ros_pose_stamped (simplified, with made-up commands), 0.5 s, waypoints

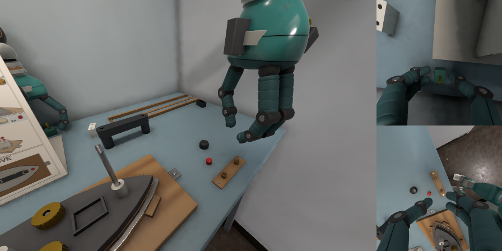R 358 -121 118, -1 0 -100, -97 -24 1, 25, tips 0 -22 146, 12 21 147, -12 20 147. L 566 355 22, -1 -5 -100, -62 79 -4, 34, tips 0 26 146, 12 -25 147, -12 -25 147. Base. Head -8 32. Camera 197 -12 227, 84 -12 -53, -14 -99 0
right_pose: {position: {x: 0.3580, y: -0.1207, z: 0.1180}, orientation: {x: 0.787, y: -0.617, z: -0.004, w: 0.002}}
right_gripper: {position: 0.0251}
right_thumb: {thumb_x: 0.0000, thumb_y: -0.0217, thumb_z: 0.1459}
right_index: {index_x: 0.0115, index_y: 0.0207, index_z: 0.1468}
right_middle: {middle_x: -0.0115, middle_y: 0.0202, middle_z: 0.1467}
left_pose: {position: {x: 0.5665, y: 0.3555, z: 0.0223}, orientation: {x: 0.326, y: -0.945, z: 0.024, w: 0.014}}
left_gripper: {position: 0.0335}
left_thumb: {thumb_x: 0.0000, thumb_y: 0.0258, thumb_z: 0.1457}
left_index: {index_x: 0.0115, index_y: -0.0248, index_z: 0.1467}
left_middle: {middle_x: -0.0115, middle_y: -0.0248, middle_z: 0.1468}
base: {forward: 0.0000, left: 0.0000, turn_left: 0.000}
head: {pan: -0.140, tilt: 0.557}

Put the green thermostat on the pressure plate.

right_pose: {position: {x: 0.3580, y: -0.1208, z: 0.1178}, orientation: {x: 0.787, y: -0.617, z: -0.004, w: 0.002}}
right_gripper: {position: 0.0256}
right_thumb: {thumb_x: 0.0000, thumb_y: -0.0218, thumb_z: 0.1459}
right_index: {index_x: 0.0115, index_y: 0.0209, index_z: 0.1467}
right_middle: {middle_x: -0.0115, middle_y: 0.0212, middle_z: 0.1467}
left_pose: {position: {x: 0.5661, y: 0.3554, z: 0.0221}, orientation: {x: 0.326, y: -0.945, z: 0.024, w: 0.014}}
left_gripper: {position: 0.0038}
left_thumb: {thumb_x: 0.0000, thumb_y: 0.0182, thumb_z: 0.1448}
left_index: {index_x: 0.0115, index_y: -0.0188, index_z: 0.1459}
left_middle: {middle_x: -0.0115, middle_y: -0.0176, middle_z: 0.1460}
base: {forward: 0.0001, left: 0.0000, turn_left: 0.000}
head: {pan: -0.141, tilt: 0.556}
